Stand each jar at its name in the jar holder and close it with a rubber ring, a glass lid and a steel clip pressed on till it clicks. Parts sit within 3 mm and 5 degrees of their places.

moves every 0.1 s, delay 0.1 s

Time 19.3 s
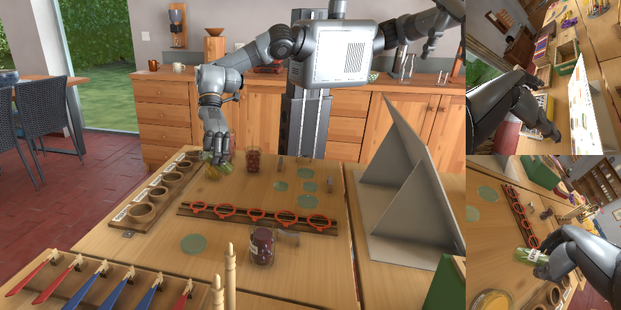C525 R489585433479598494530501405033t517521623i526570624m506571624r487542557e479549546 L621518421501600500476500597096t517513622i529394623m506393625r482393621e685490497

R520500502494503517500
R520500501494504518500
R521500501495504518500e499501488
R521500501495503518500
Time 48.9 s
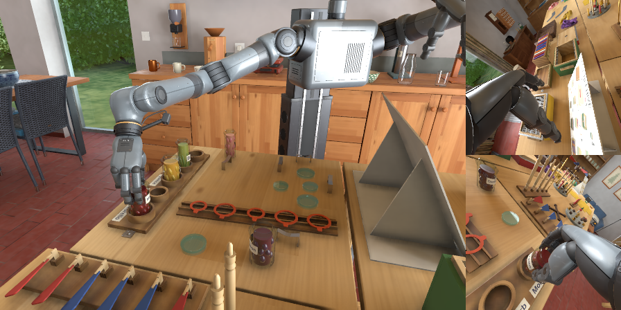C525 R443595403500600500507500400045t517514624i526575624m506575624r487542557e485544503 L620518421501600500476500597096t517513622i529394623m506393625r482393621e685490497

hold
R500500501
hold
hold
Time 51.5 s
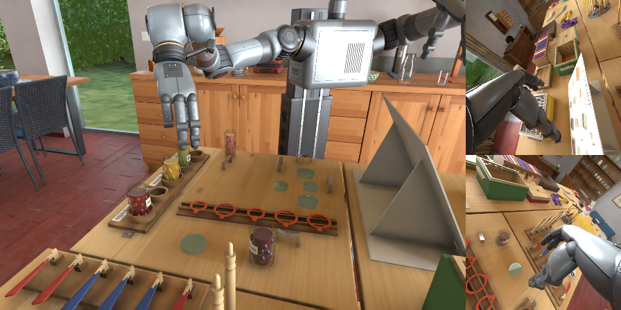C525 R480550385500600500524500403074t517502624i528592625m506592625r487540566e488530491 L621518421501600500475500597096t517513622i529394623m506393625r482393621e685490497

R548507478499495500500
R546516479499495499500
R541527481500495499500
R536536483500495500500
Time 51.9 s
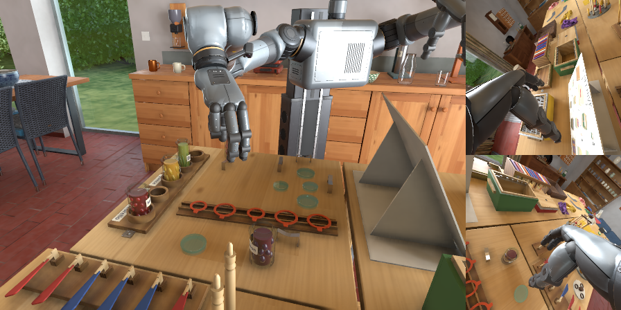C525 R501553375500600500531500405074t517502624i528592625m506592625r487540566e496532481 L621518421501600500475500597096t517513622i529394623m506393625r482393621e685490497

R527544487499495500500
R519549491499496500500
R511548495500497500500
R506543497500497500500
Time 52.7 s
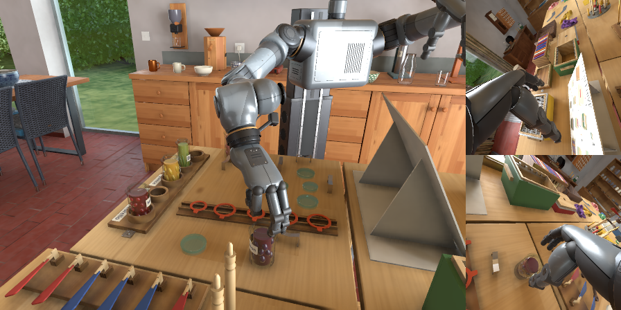C525 R515586367500600501540500408074t517502624i528592625m506592625r487540566e507544477 L621518421501600500476500597096t517513622i529394623m506393625r482393621e685490497

hold
R500499500
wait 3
R500504500t500504500i500495500m500495500
R500510500500499500500
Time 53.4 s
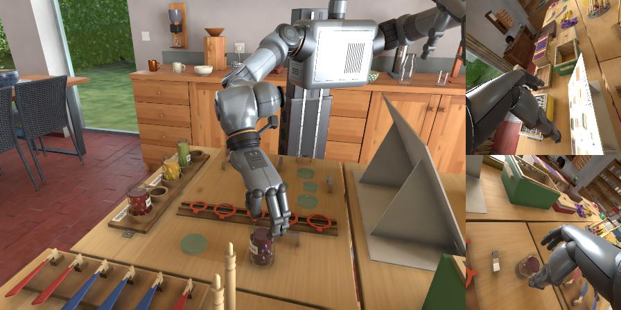C525 R515586368500600500540500408074t517502624i528592625m506592625r487540566e507544477 L621518421501600500476500597096t517513622i529394623m506393625r482393621e685490497

R500517500t500504500i500495500m500495500
R501521500t500504500i500495500m500495500
R500521500t500504500i500495500m500495500
R500517500t500504500i500495500m500495500
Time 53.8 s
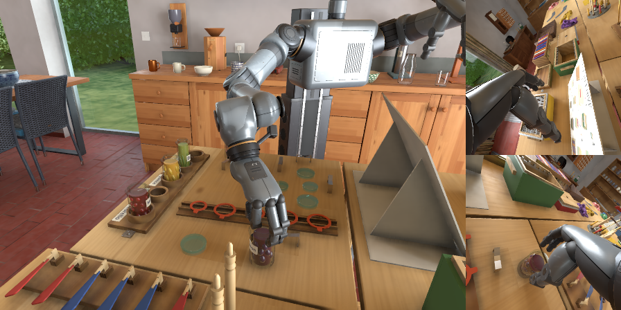C525 R515593367500600500541500409063t517506624i527585625m506585625r487540566e508546477 L621518421501600500476500597096t517513622i529394623m506393625r482393621e685490497

R500512500t500504500i500495500m500495500
R500508501t500504500i500495500m500495500
R500504501t500504500i500495500m500494500
Rt500504500i500495500m500494500
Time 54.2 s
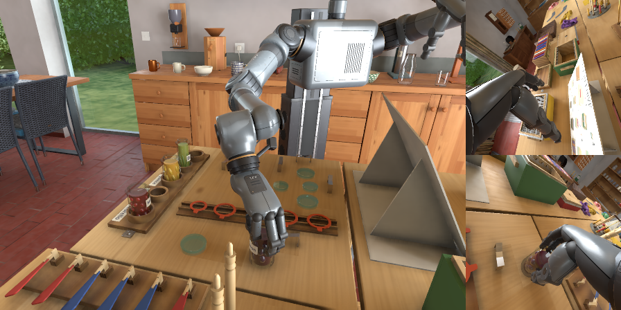C525 R515599368500600500541500409052t517511624i526579625m506579625r487540566e510548477 L621518421501600500476500597096t517513622i529394623m506393625r482393621e685490497

Rt499500500i500495500m500494500
Rt500503500i500498500m500498499
R500500500t500512499i500496499m500495498r500500498
Rt501521497i500493498m500493497r500500497
Rt501521496i499492498m500491497r500500497
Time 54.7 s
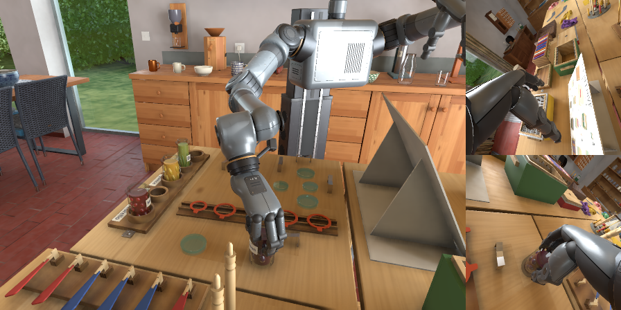C525 R515599368500600500541500409046t517512624i526575625m506575625r487540566e510548477 L621518421501600500476500597096t517513622i529394623m506393625r482393621e685490497

Rt502521496i499489498m500489497r500500497
Rr500500497
R500498500r500500497
R500493500t502521497r500500497
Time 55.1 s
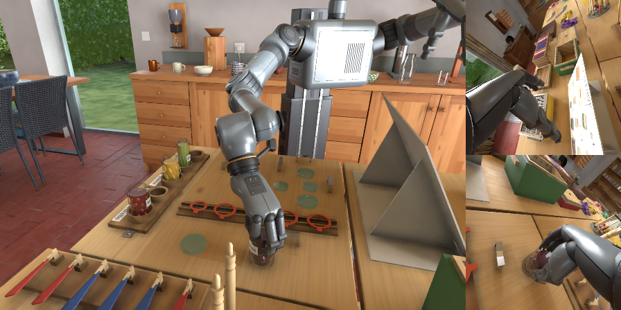C525 R515600368500600500541500409045t517514623i526575624m506575624r487540562e510548477 L621518421501600500476500597096t517513622i529394623m506393625r482393621e685490497

R499487503
R494481514500499500500r500501498e480498514
R489478528500497500500e467499526
R484480540500496499500
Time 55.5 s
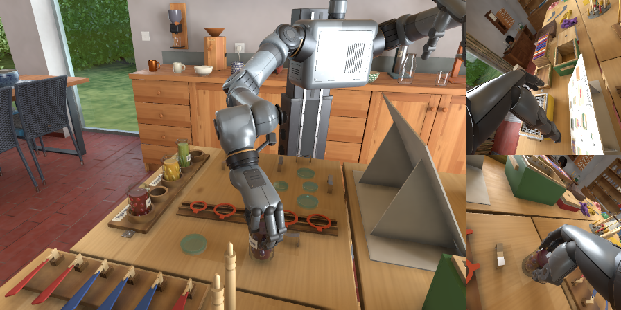C525 R514595370500600500541500409045t517514623i526575624m506575625r487541559e506548480 L621518420501600500475500597096t517513622i529394623m506393625r482393621e685490497

R481482547500495499500r500501499
R480483549500495500500
R480483550501494500500
R480484550501493500500
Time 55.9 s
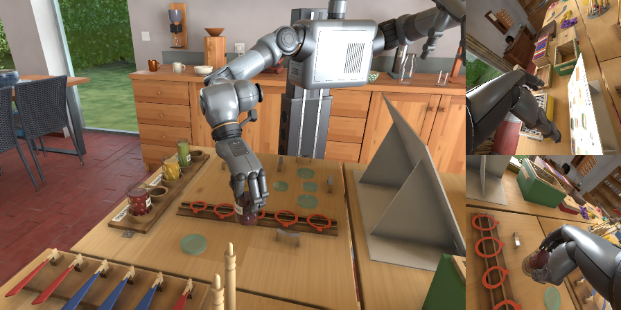C525 R507587388500600499547499412045t517514623i526575624m506575625r487542557e489547497 L620518421501600500476500597096t517513622i529394623m506393625r482393621e685490497

R480484550501493499500
R480484550501493499500
R480484549501493500500
R479483549501493500500
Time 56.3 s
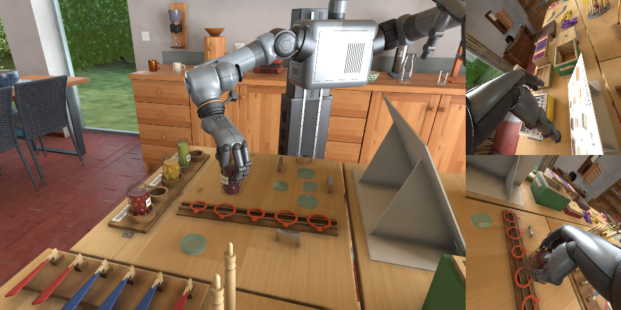C525 R499581409500600499555499417045t517514623i526575624m506575625r487542557e479544517 L621518421501600500476500597096t517513622i529394623m506393625r482393621e685490497

R480483548501493500500
R480483549501492500500
R479484549501492500500
R479484549501493500500
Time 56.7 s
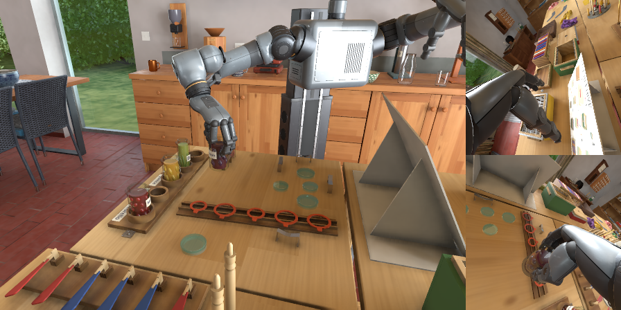C525 R490574430500600499564500423045t517514623i526575624m506575625r487542557e477544534 L621518421501600500476500597096t517513622i529394623m506393625r482393621e685490497

R479484549501493500500
R479484548501493500500
R479484549501493500500
R479486550501493500500t503521497r500501499
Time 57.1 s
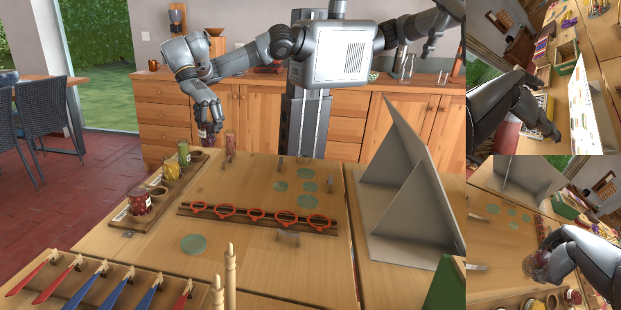C525 R482567451500600499572500430045t517514623i526575624m506575625r487542557e478547549 L621518421501600500476500597096t517513622i529394623m506393625r482393621e685490497

R479490550501494499500e508501529
R479499549501495499500e510502530
R480510548501495500500e513505529
R483525541501495500500e516510526
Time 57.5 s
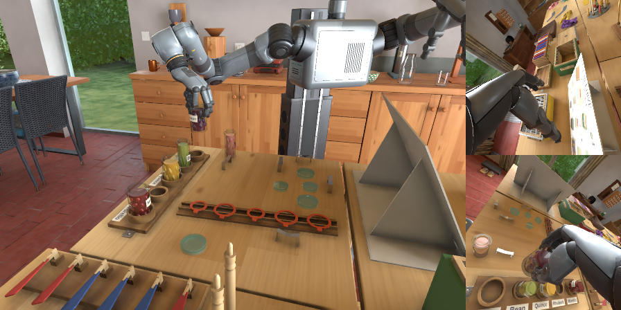C525 R473564472500600499578500437045t517514624i526575624m506575625r486543556e482548561 L621518421501600500476500597096t517513622i529394623m506393625r482393621e685490497

R487537532500496500500e516510522
R492543520
R495541511
R498531505
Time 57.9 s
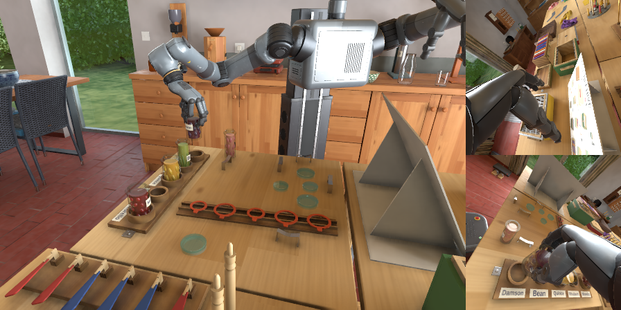C525 R467578487500600499581500441045t518514624i526575624m506575625r486543556e489553571 L621518421501600500476500597096t517513622i529394623m506393625r482393621e685490497

R500520501
R501509500
hold
hold
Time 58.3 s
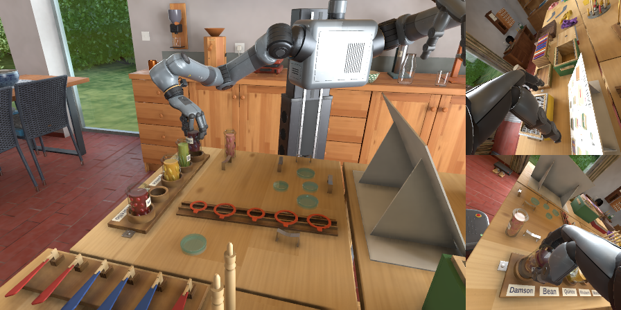C525 R467588488500600500581500441045t518514624i526575624m506575625r486543556e492556572 L621518421501600500476500597096t517513622i529394623m506393625r482393621e685490497

hold
hold
R500504501
R500509501
R500513501501500499500
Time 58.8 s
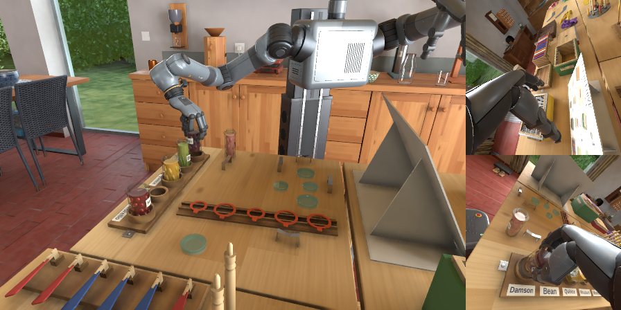C525 R467589488500600500581500441045t518514624i526575624m506575625r486543556e492556572 L621518421501600500476500597096t517513622i529394623m506393625r482393621e685490497

R500514500
R500512500
R500508501
R500503501
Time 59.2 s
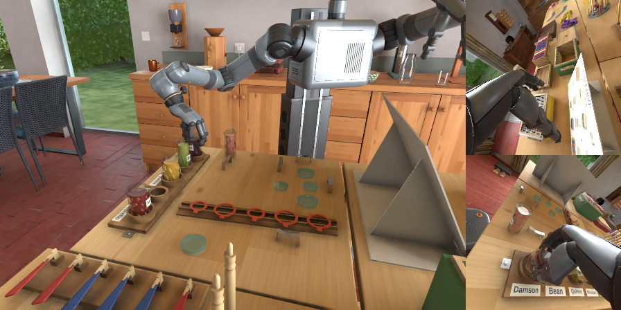C525 R467595488501600501581500441045t518514624i526575624m506575625r486543556e493557572 L621518421501600500476500597096t517513622i529394623m506393625r482393621e685490497

R501500500
hold
R500500500
Rt501516498i499492499m500492498
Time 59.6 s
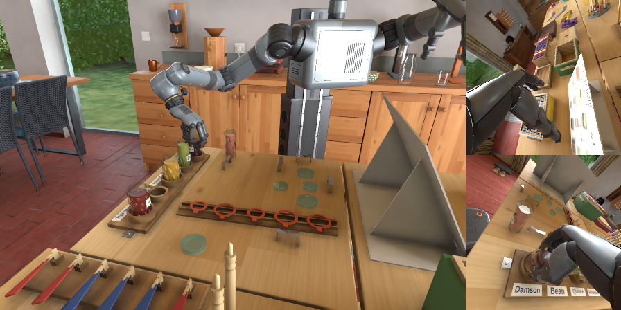C525 R467596488500600501581500441045t518514624i526575624m506575624r486543556e493558572 L621518421501600500476500597096t517513622i529394623m506393625r482393621e685490497

Rt500505500i500497500m500497500
Rt500499500i500501500m500501500
Rt500499500i500501500m500501500
Rt500499500i500502500m500502500
Rt500498500i500502500m500502500
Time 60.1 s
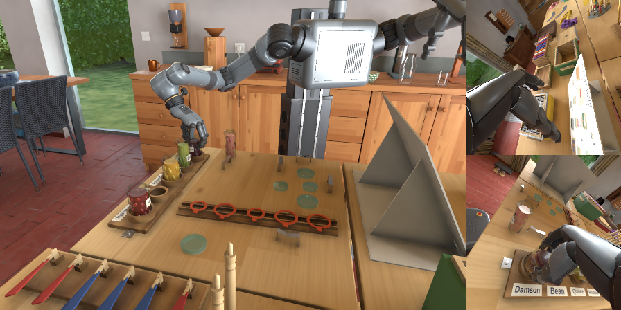C525 R467596488500600501581500441049t517512624i526577625m506577625r486543556e493558572 L621518421501600500476500597096t517513622i529394623m506393625r482393621e685490497

R500498500t500495500i501506500m500507500r500499502
R500493500t500491500i501511500m500512500r500499505
R500486500t500492500i501511500m500512500r500499505
R500475500500498500500r500499505
R500464500500496500500r500499505
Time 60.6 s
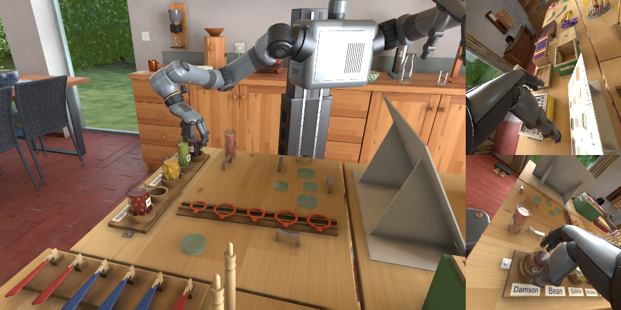C525 R467593488500600501581500441068t517504624i527588625m506588625r487542561e493557572 L621518421501600500476500597096t517513622i529394623m506393625r482393621e685490497

R501455500500493500500r500499504
R502451501500491500500r500499503
R504450502500489500500e484479492
R508452503500487500500e483468497
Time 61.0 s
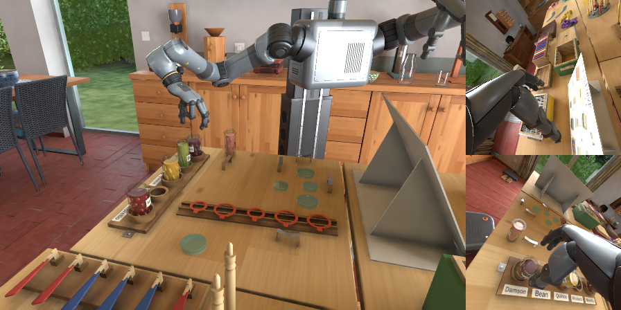C525 R467575488500600500586500449072t517502624i528590625m506591625r487540566e488551569 L621518421501600500476500597096t517513622i529394623m506393625r482393621e685490497

R518460505500486500500e488472501
R528474508500485500500e495486502
R535499510500485499500
R536523510500486499500
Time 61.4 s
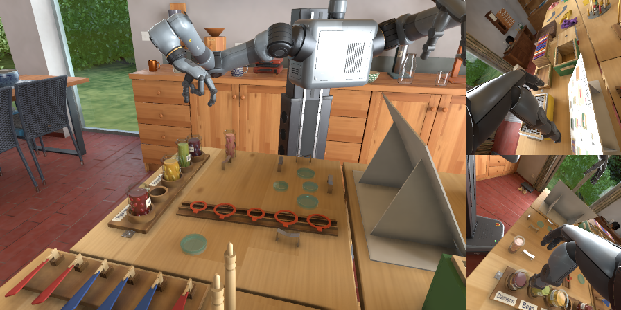C525 R474558490499600500595501468073t517502624i528590625m506591625r487540567e483541569 L621518421501600500476500597096t517513622i529394623m506393625r482393621e685490497

R536535510500486499500
R534536510500487500500
R532534509500489500500
R527530508500491499500
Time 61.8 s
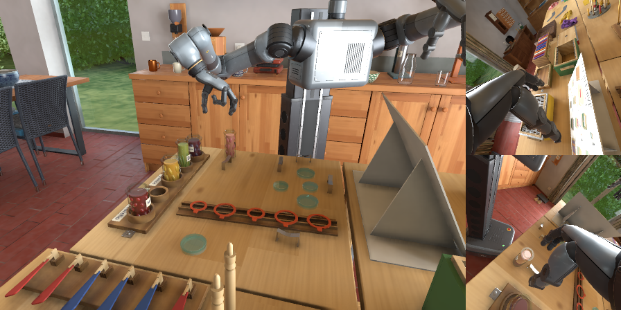C525 R490570494499600500599501488073t517502624i528590625m506591625r487540567e488547574 L621518421501600500476500597096t517513622i529394623m506393625r482393621e685490497

R518522505500494499500
R510514503500497500500
R504507501
hold
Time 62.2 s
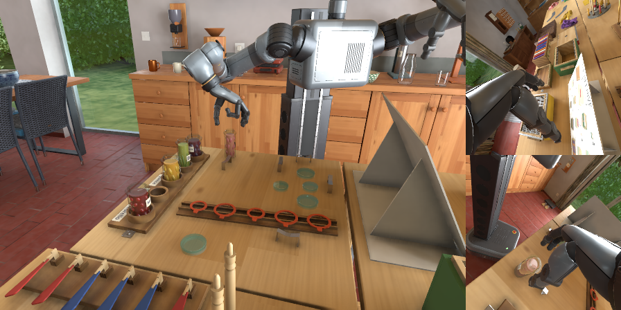C525 R498581497500600500600500498073t517502624i528590625m506591625r487540567e492550577 L621518421501600500476500597096t517513622i529394623m506393625r482393621e685490497

hold
hold
hold
R499505500t500505500i499495500m500495500
R499510500
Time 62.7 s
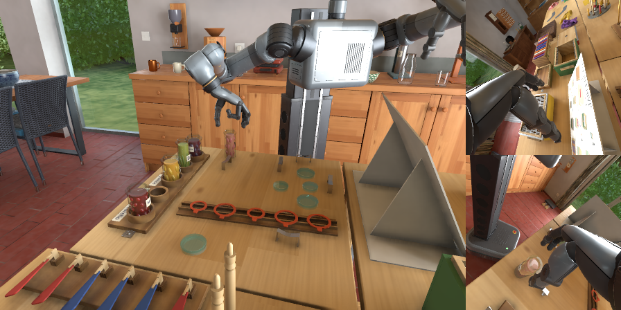C525 R499581497500600500600500498072t517502624i528590625m506591625r487540567e492550577 L621518421501600500476500597096t517513622i529394623m506393625r482393621e685490497

R500517501t499505500i500495500m500495500
R500522501t499504500i500495500m500495500
R500521500t500504500i500495500m500495500
R500517500t500504500i500495500m500495500
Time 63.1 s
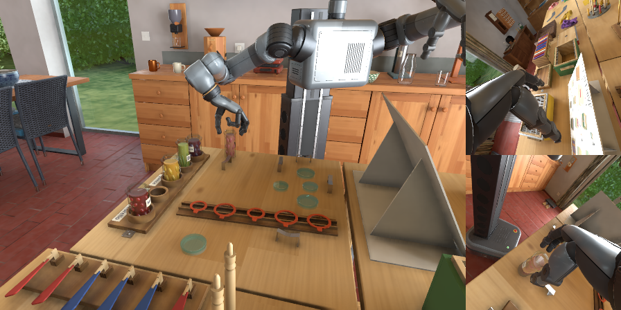C525 R498589497500600500600500498059t517508624i527583625m506584625r487540567e493552578 L621518421501600500476500597096t517513622i529394623m506393625r482393621e685490497

R500513500t500504500i500495500m500494500
R501508500t500504500i500495500m500494500
R501504500t500504500i500495500m500494500
Rt500504500i500495500m500494500
